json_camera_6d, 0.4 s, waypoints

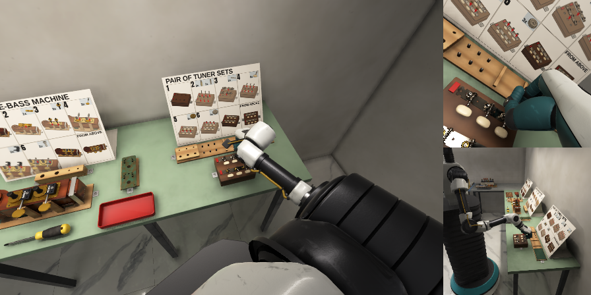R 77 9 848, 0 62 79, -27 -76 59, 0, tips 37 62 86, 17 56 127, 5 47 89, -11 43 87, -28 47 88. Base. Head -38 52. Camera 747, 0 -62 -78
{"arm": {"position": [0.077, 0.009, 0.848], "rotation": [-0.963, 0.213, -0.163, -0.269, -0.758, 0.595], "gripper": 0.000, "thumb": [0.037, 0.062, 0.086], "index": [0.017, 0.056, 0.127], "middle": [0.005, 0.047, 0.089], "ring": [-0.011, 0.043, 0.087], "little": [-0.028, 0.047, 0.088]}, "base": [0.000, 0.000, 0.000], "head": [-0.666, 0.899]}

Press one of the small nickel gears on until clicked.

{"arm": {"position": [0.075, 0.010, 0.848], "rotation": [-0.963, 0.213, -0.164, -0.269, -0.758, 0.595], "gripper": 0.000, "thumb": [0.021, 0.044, 0.080], "index": [0.017, 0.047, 0.124], "middle": [0.006, 0.043, 0.074], "ring": [-0.010, 0.040, 0.066], "little": [-0.023, 0.039, 0.060]}, "base": [0.000, 0.000, 0.000], "head": [-0.666, 0.899]}
